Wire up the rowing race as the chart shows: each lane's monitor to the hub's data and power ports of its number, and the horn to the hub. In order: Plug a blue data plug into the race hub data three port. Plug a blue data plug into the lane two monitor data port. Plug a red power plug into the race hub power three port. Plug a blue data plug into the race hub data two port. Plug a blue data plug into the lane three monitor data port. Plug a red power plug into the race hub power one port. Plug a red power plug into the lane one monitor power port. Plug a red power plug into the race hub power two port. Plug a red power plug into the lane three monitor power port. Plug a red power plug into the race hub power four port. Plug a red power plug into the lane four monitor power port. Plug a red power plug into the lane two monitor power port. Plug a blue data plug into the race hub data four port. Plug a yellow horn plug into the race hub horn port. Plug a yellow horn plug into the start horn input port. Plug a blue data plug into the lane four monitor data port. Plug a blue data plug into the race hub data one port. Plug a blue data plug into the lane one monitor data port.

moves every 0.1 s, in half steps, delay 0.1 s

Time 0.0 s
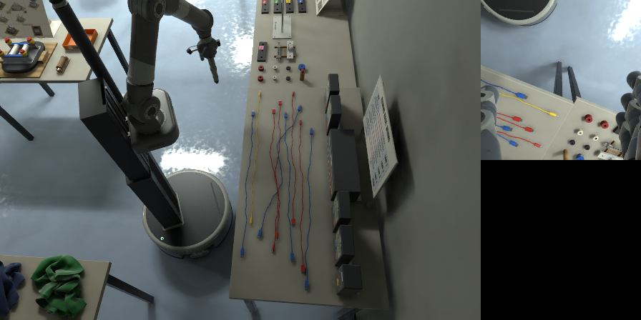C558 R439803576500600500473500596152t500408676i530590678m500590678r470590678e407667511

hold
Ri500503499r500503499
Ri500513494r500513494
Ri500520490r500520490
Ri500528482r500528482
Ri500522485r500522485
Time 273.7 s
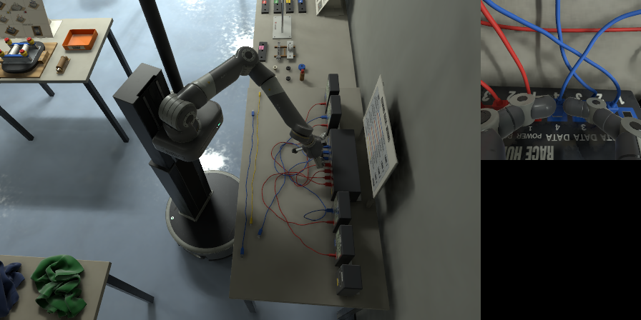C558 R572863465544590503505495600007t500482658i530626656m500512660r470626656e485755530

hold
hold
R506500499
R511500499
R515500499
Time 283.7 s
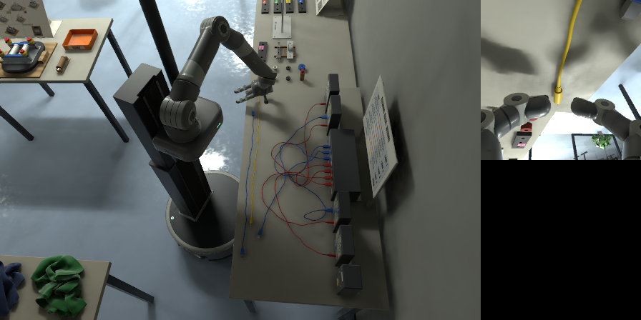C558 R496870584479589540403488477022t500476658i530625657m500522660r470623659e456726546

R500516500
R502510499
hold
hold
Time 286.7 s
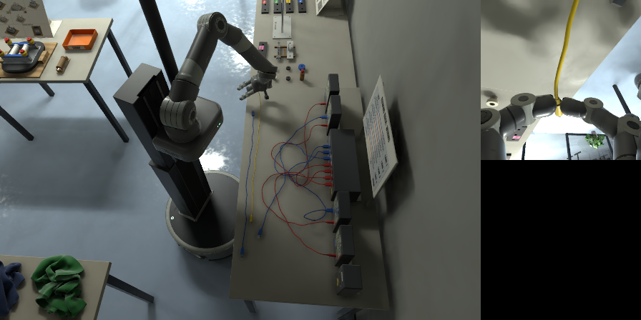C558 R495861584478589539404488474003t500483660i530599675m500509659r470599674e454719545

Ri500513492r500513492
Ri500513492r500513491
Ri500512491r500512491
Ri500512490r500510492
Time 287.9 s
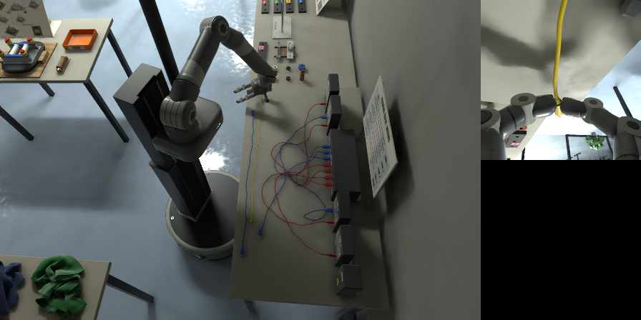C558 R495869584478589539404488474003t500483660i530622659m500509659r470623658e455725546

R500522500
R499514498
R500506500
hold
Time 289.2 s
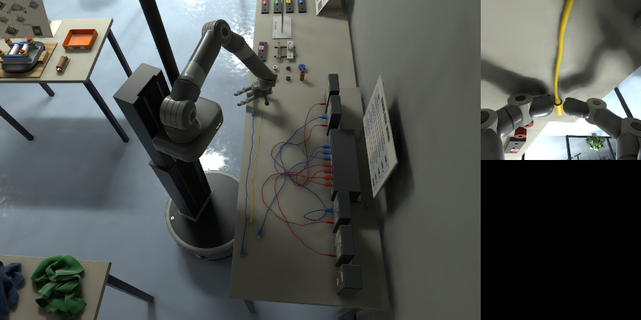C558 R495874584478589539404488474015t500478659i530619662m500516659r470624657e456730547

Ri500505496m500505501
Rt500500499i500504497
R500498500t500502500
R500488500t500503500
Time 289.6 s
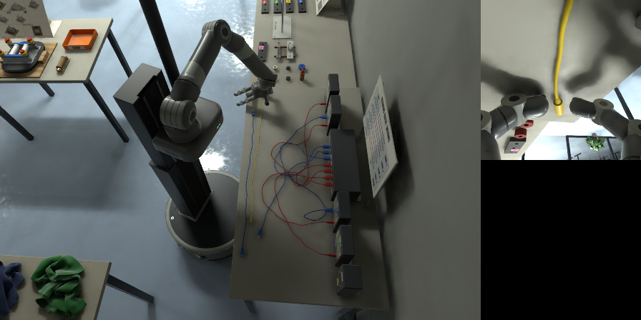C558 R495874584478589539404488474023t500474658i530624658m500520660r470624657e456730547

R501474497
R505448482
R508432470
R505454478r500500499
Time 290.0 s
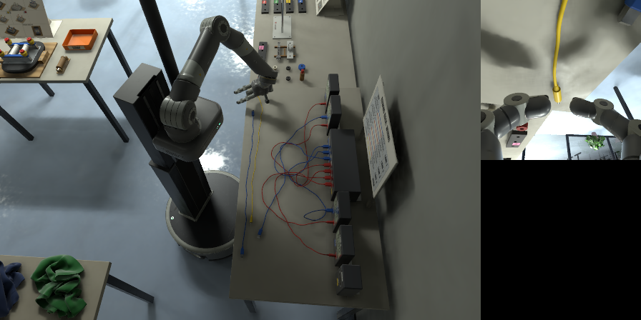C558 R496863581479589540404488475021t500476658i530623658m500521660r470624657e456720544

R501486493
Rr500501499
Rr500505496
R500502500501498502500r500505496
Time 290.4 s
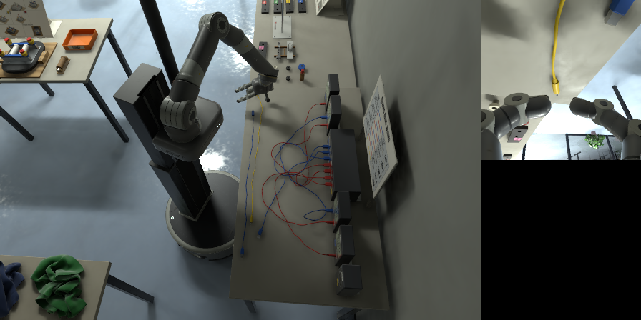C558 R497862580478589539404488474021t500476658i530623658m500521660r470622659e455719544

R499518512501486502500
R497538521500476500500
R497544521500478500500e507556514
R499538516500484500500
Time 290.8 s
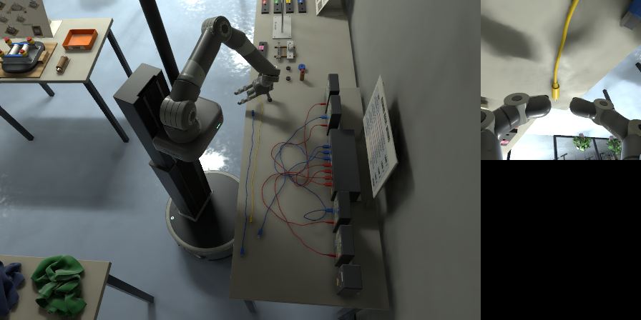C558 R496868583472589536409487462021t500476658i530623658m500521660r470624658e457727546

R499528507500492500500
R499522503502498499500
R500514500502500499500
R500508500
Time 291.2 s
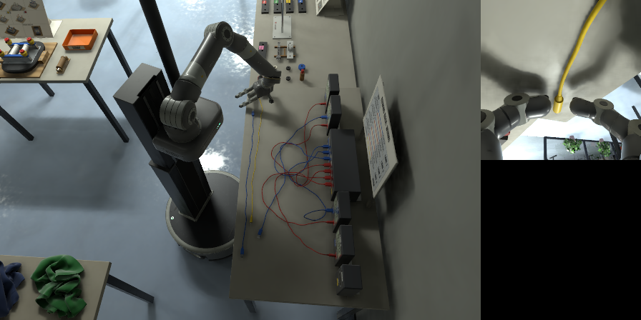C558 R496873585471589535410487458021t500476658i530623658m500521660r470624658e458732546

hold
hold
Rt500504500m500496500r500501499
Rt500505500m500495500
Rm500495500
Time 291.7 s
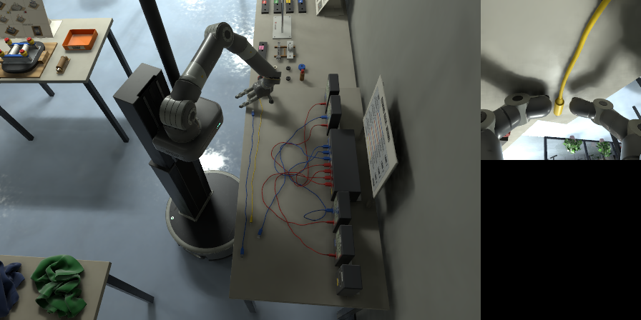C558 R496874585471589535410487458015t500479658i530623658m500518660r470623659e459733546

R499500498t500504500m500495500
Rt500503500m500495500
Rt500503500m500495500
Rt500504500m500495500
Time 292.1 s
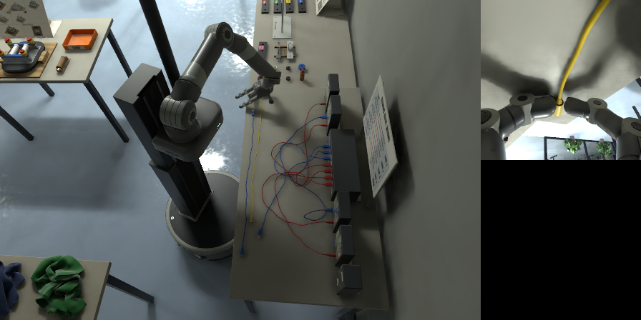C558 R496874584471589535410487458006t500483658i530623658m500512660r470623659e459733546

Rt500504500m500495500
Rt500501499m500496498
Rt500506495i500498502m500487491r500499501
Rt500511492i500494505m500480485r500495504
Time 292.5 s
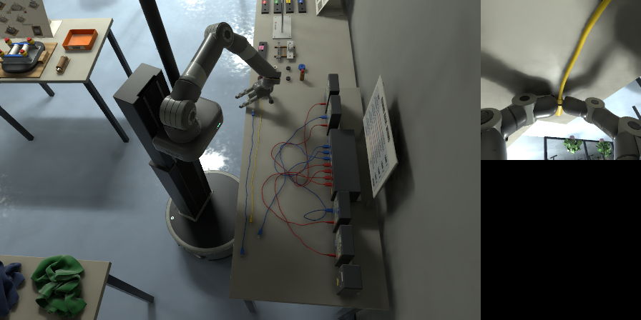C558 R496874584471589535410487458004t500484658i530623658m500511661r470623659e459733546

Rt500513491i500491507m500478484r500491507
Rt500515491i500491507m500477485r500491507
R500492500i500492506r500492506
R500484500i500492505r500492505
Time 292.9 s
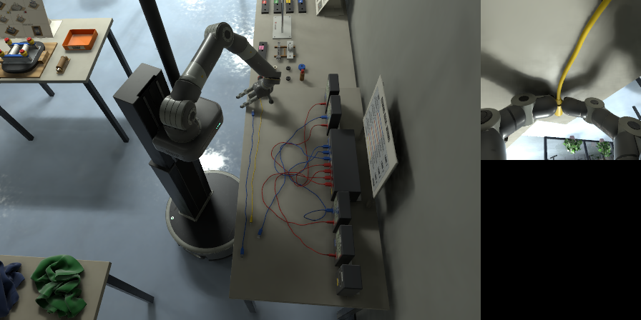C558 R496873584471589535410487458004t500483659i530613666m500510660r470613667e459732546

R500470500i500492505r500492505
R500458500i500493505r500493504
R500450500t500516489i500492505m500479486r500492504
R500452500i500495503
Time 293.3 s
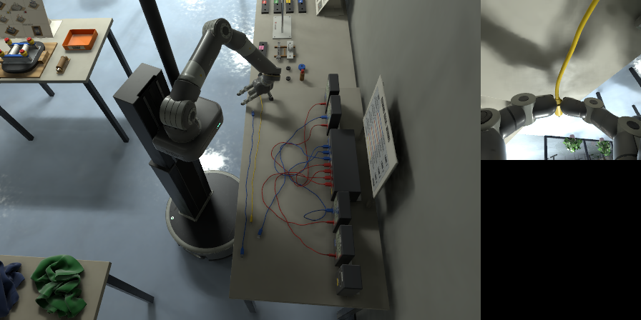C558 R496865584471589536410488458003t500483660i530605672m500510660r470604672e457725545

R500470500i500501499r500494503
Ri500501499r500494503
Ri500499500
hold
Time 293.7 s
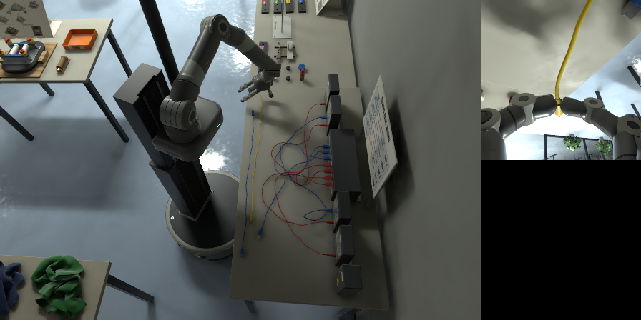C558 R496861584471589535410487458003t500483660i530602673m500510660r470597676e456722545

R500498500i500509494r500509495
Ri500513492r500513493
Ri500513492r500513492
Ri500512491r500513492
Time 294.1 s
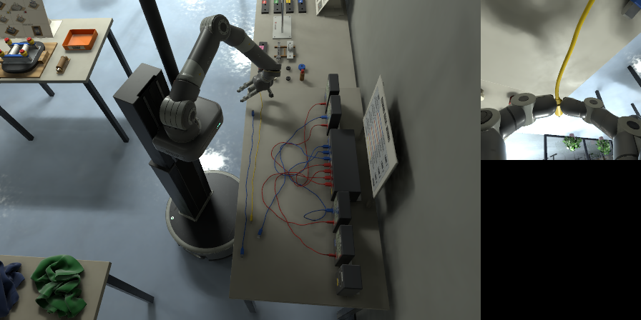C558 R496861584471589535410487458003t500483660i530613667m500510660r470607670e456722545

Ri500511491r500513491
Ri500509492r500512491
Ri500507494r500511491
Rr500508493
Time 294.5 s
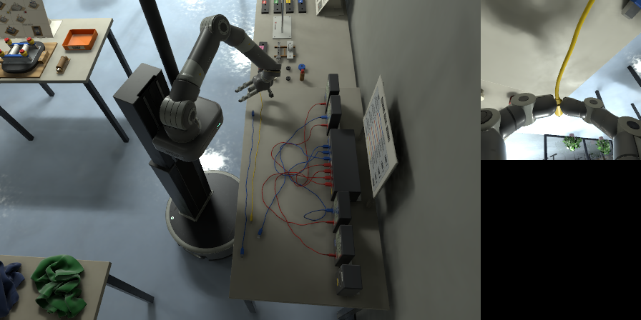C558 R496861584471589535410487458003t500483660i530624658m500510660r470621660e456722545

hold
hold
R499530498
R496556497500498500500e509546509
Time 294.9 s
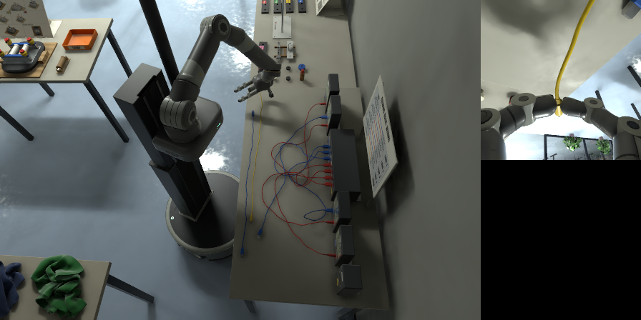C558 R496862585471589535410488458003t500483660i530626656m500510660r470626656e456722545

R497554499e504544509
R500536500
R499524498
R499514498
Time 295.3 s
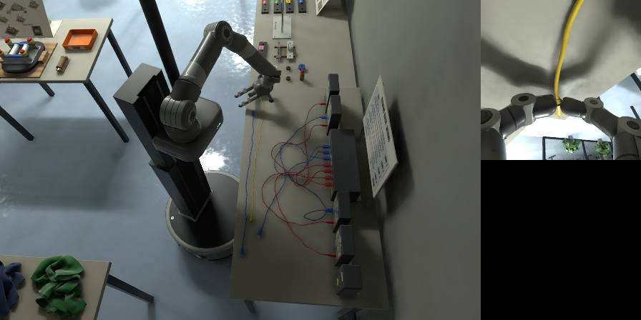C558 R496873584471589535411487457003t500483660i530626656m500510660r470626656e459732546

hold
hold
hold
R500500500
Rt500512492m500484490
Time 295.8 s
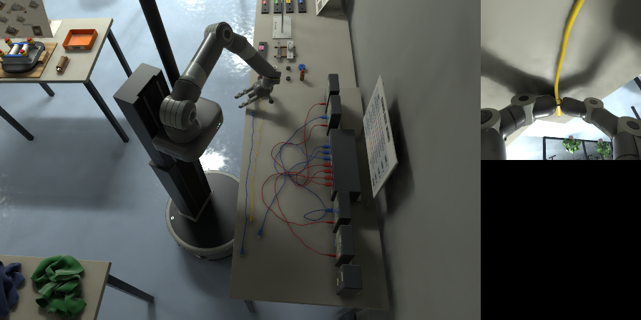C558 R496874584471589535410487457003t500483660i530626656m500510660r470626656e459733546

Rt500504497m500494497
Rt500499500m500501500
Rt500498500m500502500
Rt500496500m500504500
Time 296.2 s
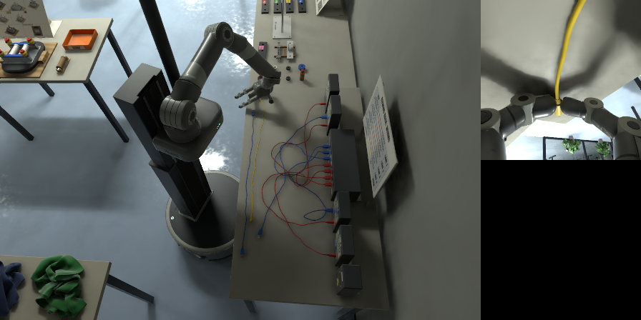C558 R496874584471589535410487457004t500483659i530626656m500510660r470626656e459733546

Rt500494500m500508500
Rt500494499i500499501m500510500r500499501
hold
Rt500498499
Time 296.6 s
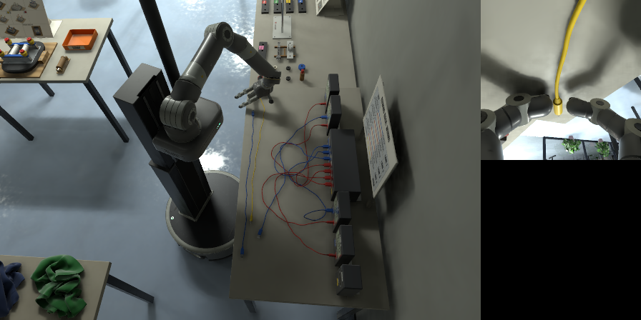C558 R496874584471589535410487457018t500477659i530626656m500518660r470626656e459733546

hold
R500498500t500501500
R500488500
R502474495
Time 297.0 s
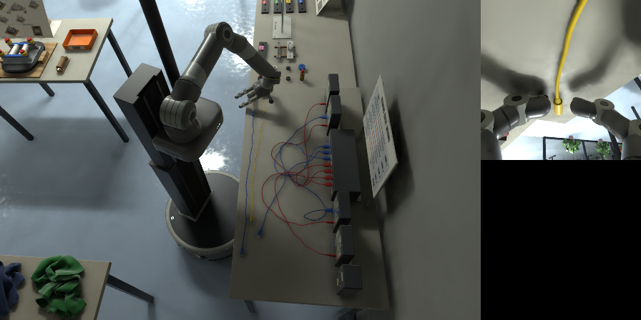C558 R496873584471589535410487457021t500477658i530625657m500521660r470625656e459732546

R508448483
R513432472
R509454478
R503486492
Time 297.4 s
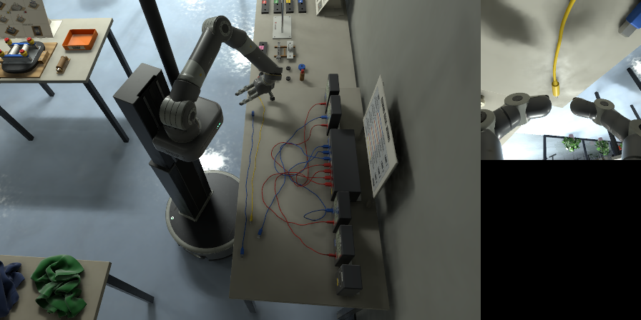C558 R498862580471589535410488457021t500477658i530625657m500521660r470625656e458722544

hold
hold
R496518511500490500500
R493538523500482500500
